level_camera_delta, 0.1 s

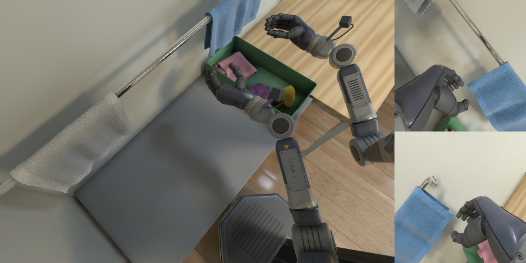R 227 514 590, -100 3 4, 4 2 100, 34, tips 15 24 124, 21 72 125, 4 74 125, -13 73 122, -28 75 109. L 66 508 422, -13 3 99, 99 -2 13, 34, tips 15 -24 124, 21 -72 125, 4 -74 125, -12 -73 122, -28 -75 109. Camera 775, -2 92 40, 100 3 0

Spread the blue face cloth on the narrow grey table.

R486491512502500501499t500497500i499500500m500498500r500500500l500500500 L486491513501500502499t500501500i500499500m500500501r500500500l500501500
